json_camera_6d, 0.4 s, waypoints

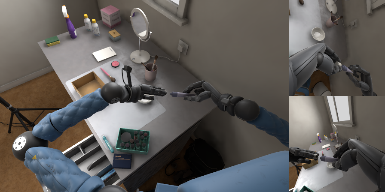R 178 -5 688, -80 24 55, 5 -88 46, 7, tips 16 33 124, 25 58 125, 6 56 124, -13 42 59. L 71 -16 680, 98 13 14, 12 13 -98, 10, tips 17 -31 124, 24 -58 126, 6 -58 125, -13 -42 59. Camera 847, 2 -58 -82
{"right": {"position": [0.178, -0.005, 0.688], "rotation": [-0.598, -0.396, -0.697, 0.047, -0.885, 0.463], "gripper": 0.007, "thumb": [0.016, 0.033, 0.124], "index": [0.025, 0.058, 0.125], "middle": [0.006, 0.056, 0.124], "ring": [-0.013, 0.042, 0.059]}, "left": {"position": [0.071, -0.016, 0.680], "rotation": [0.144, -0.983, -0.115, 0.122, 0.132, -0.984], "gripper": 0.010, "thumb": [0.017, -0.031, 0.124], "index": [0.024, -0.058, 0.126], "middle": [0.006, -0.058, 0.125], "ring": [-0.013, -0.042, 0.059]}}

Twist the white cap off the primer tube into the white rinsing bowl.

{"right": {"position": [0.173, 0.003, 0.699], "rotation": [-0.607, -0.352, -0.712, 0.013, -0.901, 0.434], "gripper": 0.000, "thumb": [0.016, 0.041, 0.122], "index": [0.025, 0.055, 0.124], "middle": [0.006, 0.052, 0.123], "ring": [-0.013, 0.042, 0.059]}, "left": {"position": [0.050, -0.045, 0.725], "rotation": [0.407, -0.913, -0.025, 0.409, 0.207, -0.889], "gripper": 0.000, "thumb": [0.018, -0.039, 0.122], "index": [0.024, -0.052, 0.123], "middle": [0.006, -0.057, 0.124], "ring": [-0.013, -0.042, 0.058]}}
